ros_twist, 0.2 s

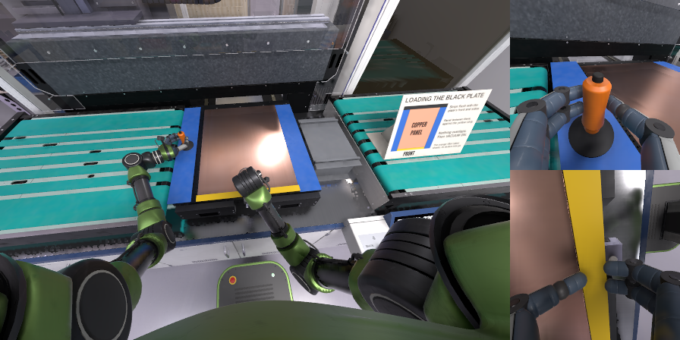R 440 -15 168, 0 0 -100, -100 0 0, 18, tips 0 -18 129, 12 18 130, -12 18 130. L 746 283 236, 90 -40 -17, -40 -92 0, 22, tips 0 20 145, 12 -19 146, -12 -19 146. Base. Camera 105 -6 842, 56 -6 -83, -11 -99 0

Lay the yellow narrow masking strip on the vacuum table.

right_twist: {linear: {x: 0.000, y: 0.000, z: 0.000}, angular: {x: 0.00, y: 0.00, z: 0.00}}
right_gripper: {position: 0.003}
right_thumb: {thumb_x: 0.000, thumb_y: 0.000, thumb_z: 0.000}
right_index: {index_x: 0.000, index_y: 0.000, index_z: 0.000}
right_middle: {middle_x: 0.000, middle_y: 0.000, middle_z: 0.000}
left_twist: {linear: {x: 0.001, y: -0.019, z: -0.014}, angular: {x: 0.00, y: 0.00, z: 0.00}}
left_gripper: {position: 0.007}
left_thumb: {thumb_x: 0.000, thumb_y: 0.000, thumb_z: 0.000}
left_index: {index_x: 0.000, index_y: 0.000, index_z: 0.000}
left_middle: {middle_x: 0.000, middle_y: 0.000, middle_z: 0.000}
cmd_vel: {linear: {x: 0.000, y: 0.000}, angular: {z: 0.00}}
